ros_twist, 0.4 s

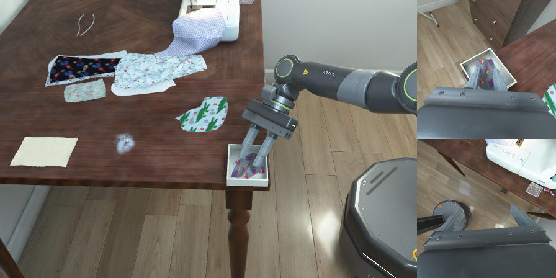R 619 0 995, 1 43 -90, 98 -16 -7, 110. L 252 635 782, -10 71 -70, 99 14 0, 30. Camera -195 1112 1464, 56 -45 -69, -66 -75 -4

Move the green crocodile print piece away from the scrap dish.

right_twist: {linear: {x: 0.000, y: 0.000, z: 0.000}, angular: {x: 0.00, y: 0.00, z: 0.00}}
right_gripper: {position: 0.110}
left_twist: {linear: {x: 0.016, y: -0.022, z: 0.088}, angular: {x: 0.00, y: 0.00, z: 0.00}}
left_gripper: {position: 0.030}
